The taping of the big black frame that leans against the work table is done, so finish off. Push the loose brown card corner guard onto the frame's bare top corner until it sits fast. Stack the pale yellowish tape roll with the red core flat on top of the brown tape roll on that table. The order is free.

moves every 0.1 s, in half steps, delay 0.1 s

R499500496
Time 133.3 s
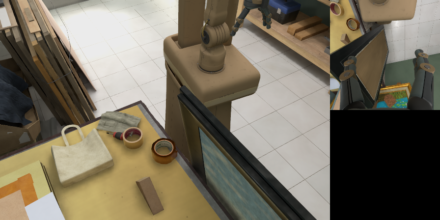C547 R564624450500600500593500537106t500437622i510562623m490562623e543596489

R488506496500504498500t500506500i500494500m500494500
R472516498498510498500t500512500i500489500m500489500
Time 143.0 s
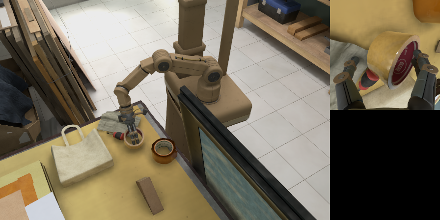C547 R455759449513593464532462413102t500443621i510559623m490559622e491677478

R497514506502498500500t500485496i500503501m500502502
R493508517510498504500t500485496
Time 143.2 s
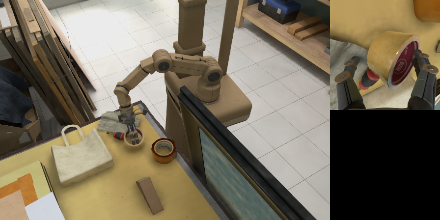C547 R455759449512593465532463413101t500443622i510559623m490559622e491677478

R490502523512500504500t500488497m500500502
R491494521510500504500t500497500
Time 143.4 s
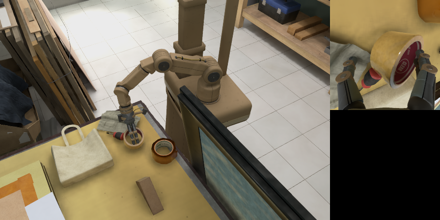C547 R454759451511594469533467412106t500434620i510565622m490565622e491676478

R495484517512500504500t500505503i500494503m500494503
R496474512514500504500t500507503i500495502m500494503
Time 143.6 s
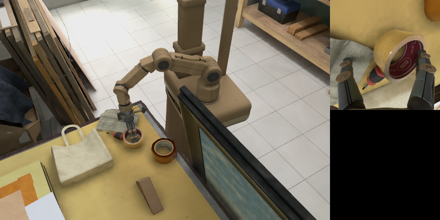C547 R453759454510595472534470411106t500430619i510566622m490565622e491675479

R503472494517500505500i500498501m500497501
R511476471525500508500m500500499
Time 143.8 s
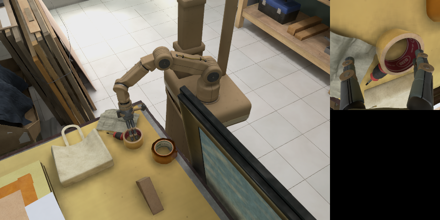C547 R453756456509597477534475409106t500434621i510562624m490561624e492673478

R515482458529500511500t500501500i500500499
R517484456527500510500i500500499
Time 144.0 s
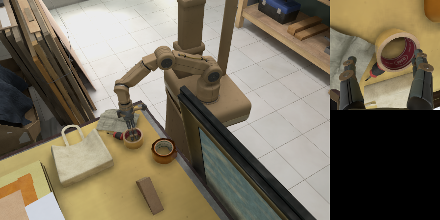C547 R454753453506599486535484408106t500437622i510561624m490560624e495670474

R513488468519502507500
hold
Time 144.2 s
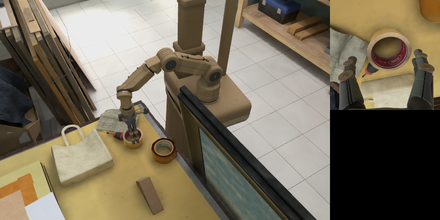C547 R455751448502600496535496407106t500437622i510561624m490561623e498669469

R501500496502500500500
hold
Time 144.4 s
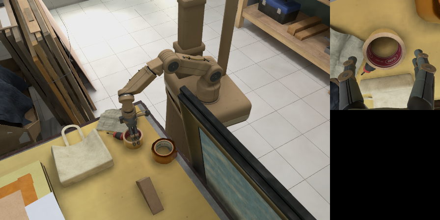C547 R456751447500600500534500406106t500437622i510561623m490561623e498669467

hold
R500510500
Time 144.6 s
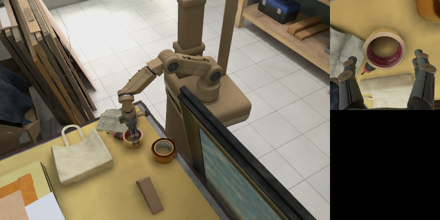C547 R456751447500600500535500406106t500437622i510561623m490561623e498669467

R500526500500500502500
R500534500
